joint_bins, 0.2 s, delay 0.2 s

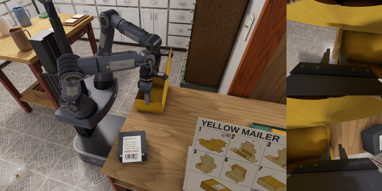R joints -8 30 22 79 -40 88 33, 497 -147 95, 6 -20 -98, 3 -98 20, 27. L joints -46 35 -27 76 -15 82 28, 487 90 95, 4 20 -98, 5 -98 -20, 27. Torso joints 372. Base. Camera 668 -711 710, -23 68 -70, 96 28 -5

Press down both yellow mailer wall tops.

127 127 128 128 128 129 128 64 128 127 129 128 127 129 128 64 143 128 128 128
